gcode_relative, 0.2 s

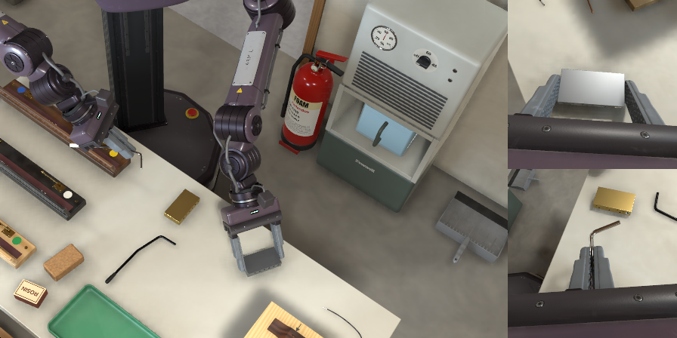R 529 -146 95, 36 57 -74, 85 -53 0, 3. L 808 61 23, 70 5 -71, 8 -100 0, 75. Camera 1333 -270 1208, -51 27 -82, 32 94 11

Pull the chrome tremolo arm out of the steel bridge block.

T1 G91 G1 X0.0 Y0.0 Z0.0 A0.0 B0.0 C0.0 S0.0
T2 G91 G1 X0.3 Y0.2 Z-8.0 A0.0 B0.2 C0.2 S64.7
